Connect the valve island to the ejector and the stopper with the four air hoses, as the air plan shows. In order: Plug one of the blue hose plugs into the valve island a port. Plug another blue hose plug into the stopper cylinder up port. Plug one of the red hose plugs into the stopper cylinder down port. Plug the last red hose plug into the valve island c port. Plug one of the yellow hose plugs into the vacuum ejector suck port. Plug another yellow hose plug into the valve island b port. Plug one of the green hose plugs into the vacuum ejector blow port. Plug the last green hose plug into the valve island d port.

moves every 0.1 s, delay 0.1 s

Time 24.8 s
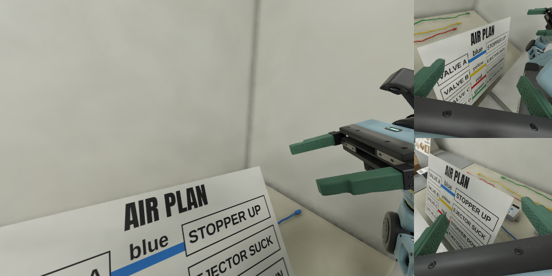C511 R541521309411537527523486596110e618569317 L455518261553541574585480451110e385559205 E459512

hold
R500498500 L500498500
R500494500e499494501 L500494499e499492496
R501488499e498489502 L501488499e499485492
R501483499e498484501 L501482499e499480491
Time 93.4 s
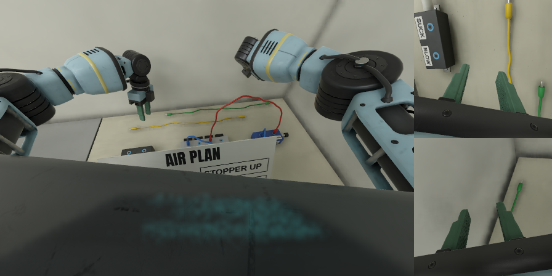C555 R559594411544569558563522426040e568541311 L427616361480595475512528595045e397551312 E506555

L473512505508493516500
L475514504508493516500
L478515504509494515500
L481516504509494514500e504503502
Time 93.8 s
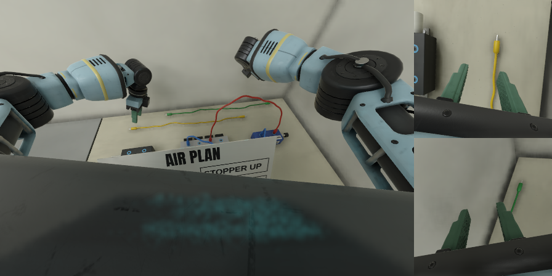C555 R559594411544569558563522426040e568541311 L415621363459590483496517599044e396552311 E506555

L485515503508494513500
L489512503507495511500
R500501500 L494509501504497507500
L497505501502499503500
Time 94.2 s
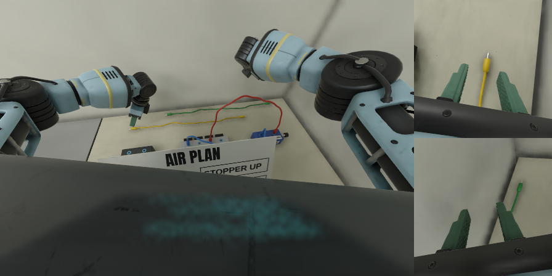C555 R559594411544569558563522426040e568541311 L408627365443582490486503599044e398554312 E506555

L499502500501500501500
hold
hold
hold
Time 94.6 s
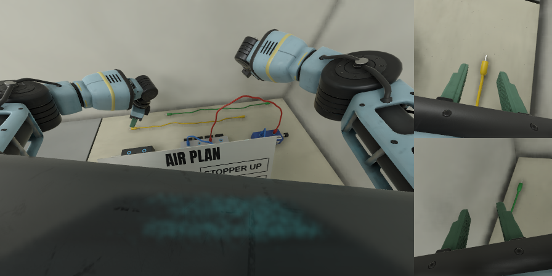C555 R559594411544569558563522426040e568541311 L407628365441580491485500599044e399555312 E506555

L497505500500500500495
L494511501500500500487
L491519502
L490523503500499500500
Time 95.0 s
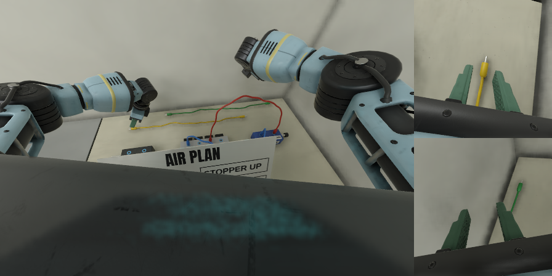C555 R559594411544569558563522426040e568541311 L405632365441580491485500599031e399556312 E506555

L492522501
L495517501
L497512500
L499507500
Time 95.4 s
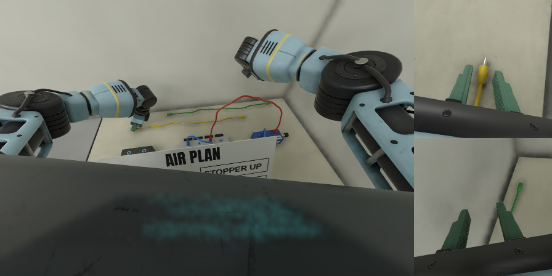C555 R559594411544569558563522426040e568541311 L402640366441580490484500599031e401561312 E506555

L500503500
hold
L500500500500500500468
hold
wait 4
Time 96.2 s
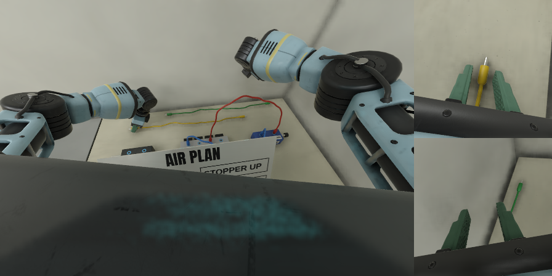C555 R559594411544569558563522426040e568541311 L402642366441580490484500599031e401562312 E506555

hold
hold
hold
hold
R496502497499498500500 L500496500499501499500
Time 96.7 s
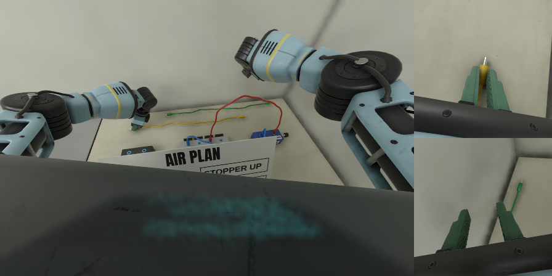C555 R559594411544569558563522426040e568541311 L402642366441580490484500599012e401562312 E506555

R492506494498497499500 L501492500498502496500
R487510489496495499500 L502485498496503493500
R480515483495492498500 L503481497494505490500
R474518477494489498500e508494499 L504476496493506487500
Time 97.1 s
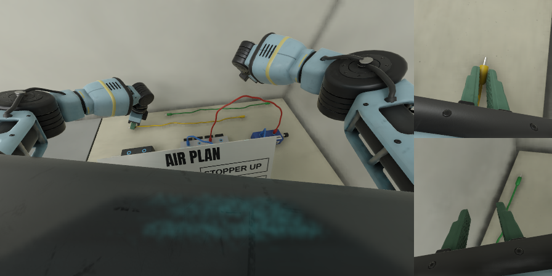C555 R555598407541571557568518429040e570541311 L403637365447584489488506599012e398560311 E506555

R470521472492487497500 L504475494492507486500
R469521469492487497500 L505475493492508485500
R469523469492487498500 L505479491492508485500
R474518473493489498500 L505480490492508485500e487489493
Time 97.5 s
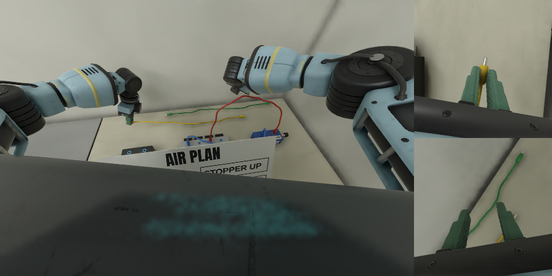C555 R542607395533575557581508442040e573540311 L405627363465592483502519598012e391554308 E506555

R479515477494491498500 L506481489492508485500
R486510483496493499500 L506484488492508486500
R491507489497496499500 L505487487492508486500
R496502496499498500500 L505489486493508485500
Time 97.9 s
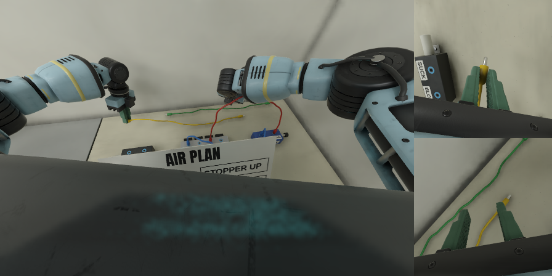C555 R534612386528579555588501453040e574540311 L408619358484595475519528594012e386551304 E506555

R499501499 L505491485493508485500
R501500500500500500500 L505492484493508485500
L506494484493508485500
R500500500 L505496483494509485500
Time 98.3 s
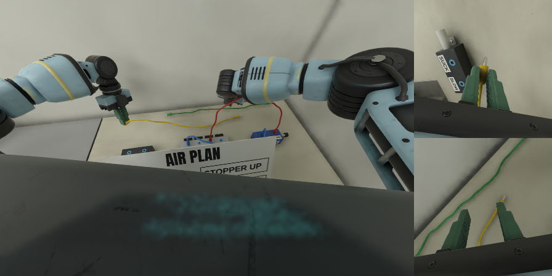C555 R533613385528579555589501454040e574540311 L410616351502594466537531587012e381551300 E506555

L505498483494509484500
L504500483494508484500
L504502483494508485500
L504503483494508485500e495504495
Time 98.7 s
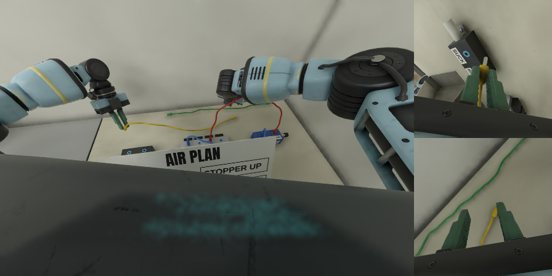C555 R533613385528579555589501454040e574540311 L412615343519588456555527579012e378553296 E506555

L504505483494508484500e496505495
L503507484495507484500
L502508484495507484500
L502511484494507484500
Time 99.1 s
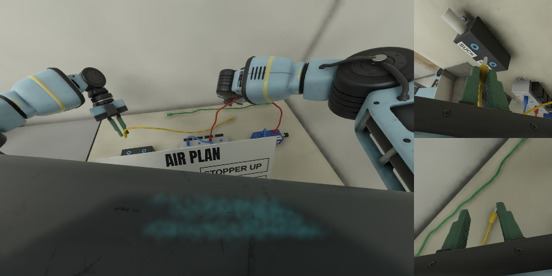C555 R533612385528579555589501454040e574540311 L414618336534577446570518569012e376556294 E506555

L502512485494507484500
L501512487495506485500
L500511489496505487500
L500508492498503491500
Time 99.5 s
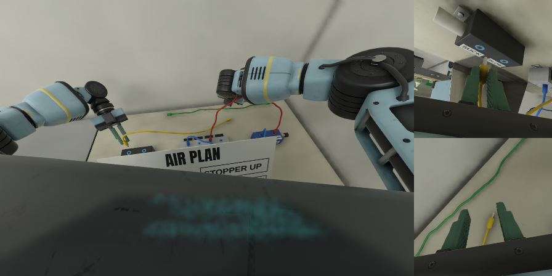C555 R533613385528579555589501454040e574540311 L415623329545563436579506561012e377562293 E506555

L500505495499502495500
L500503498499501497500
hold
hold
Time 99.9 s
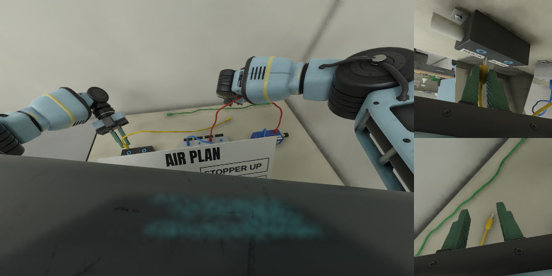C555 R533613385528579555589501454040e574540311 L415625327548558434581500559012e378565293 E506555

hold
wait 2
L499501497
L498503494500501500500
L498506494
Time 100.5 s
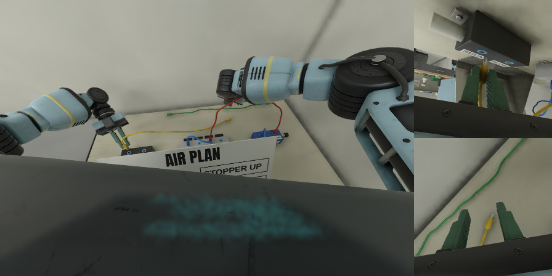C555 R533613385528579555589501454040e574540311 L415625326548558434581501559012e377565293 E506555

L498508495
L499507497
L500506499
hold
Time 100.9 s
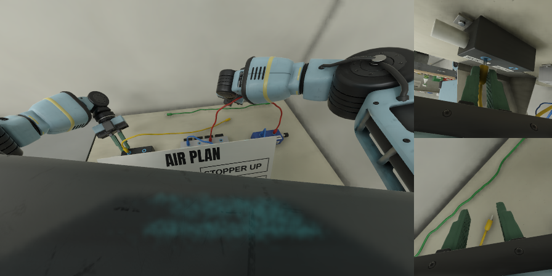C555 R533613385528579555589501454040e574540311 L414628325548558434581500558012e377566292 E506555

hold
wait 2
L499505500
L500508500
L500509500
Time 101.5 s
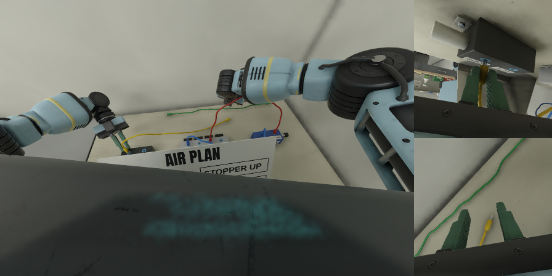C555 R533613385528579555589501454040e574540311 L414628325548557433581500558012e377566292 E506555

L500509500
L500511500e502500501
L500513500
L500510500
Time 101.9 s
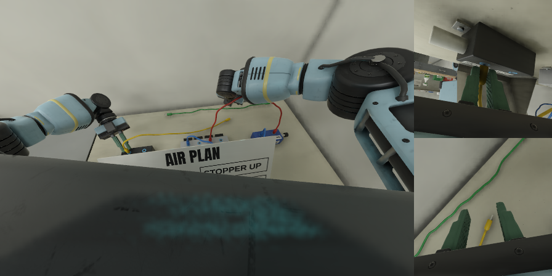C554 R533613385528579555589501454040e574540311 L414630325548557433581500558012e378567293 E506555

L499510500
hold
hold
L500507500
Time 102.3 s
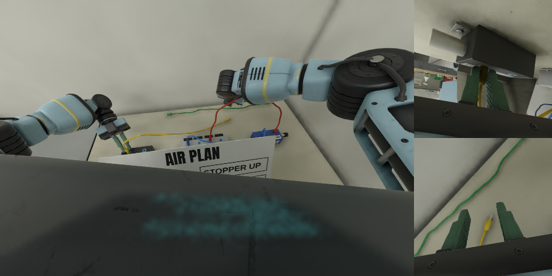C554 R533613385528579554589501454040e573540311 L414631326548556432581501558012e379567294 E506555

L500504500
L500501500
L500498500
hold
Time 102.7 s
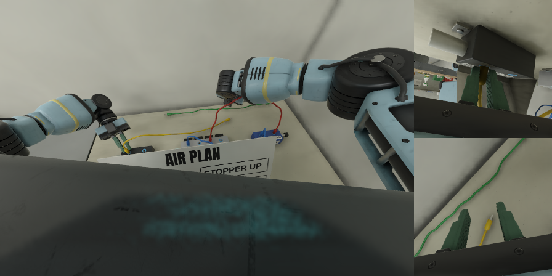C555 R533613385528579554589501454040e574540311 L414630325547557433581501558012e378567293 E506555

L500497500
hold
hold
hold
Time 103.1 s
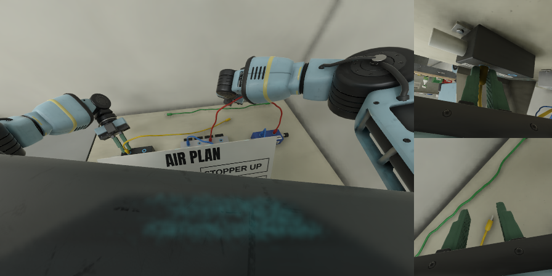C555 R533612385528579555589501454040e574540311 L414630325547559434581501558012e378566292 E506555

L500500500500500500500
hold
hold
hold
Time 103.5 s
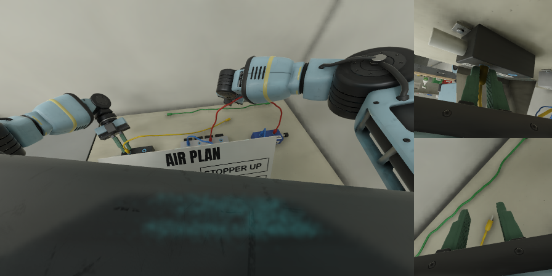C555 R533612385528579555589501454040e574540311 L414630325547559434581501558012e378566292 E506555

L500500500
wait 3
L500500500500500500518
hold
hold
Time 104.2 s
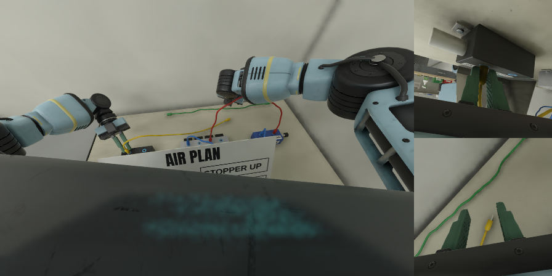C555 R533613385528579555589501454040e574540311 L414630325547559434581501558015e378566292 E506555

hold
R500501500500500500503 L500500500
R498505499500501500500 L498496503501500500500
R496510499499502500506 L495490506502500501500
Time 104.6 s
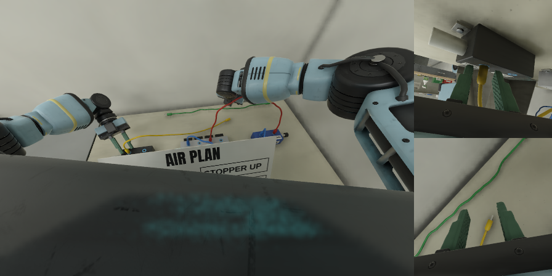C555 R533613385528579555589501454043e574540311 L414630325547559434581501558030e378566292 E506555

R494518498499503500500 L493486512504500504500
R492525496499504500506 L493485519506500507500
R491528495499504500500 L498488526508500509500
R491527496499504500500 L503492532508500512503
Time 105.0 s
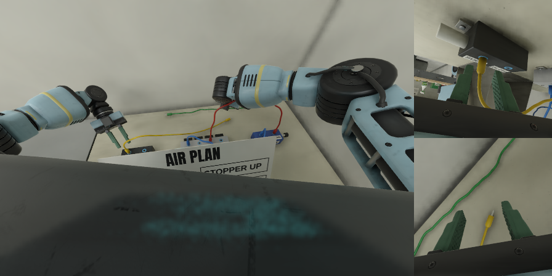C555 R531620384530580552586500450055e569545311 L412625330543565438581502558030e377563293 E506555

R494521497500503500500 L509498535507499515500
R497513498500502500500 L513503536506499516506
R499506499 L514506534506499516500e528494524
L513505530507498516508e526492521
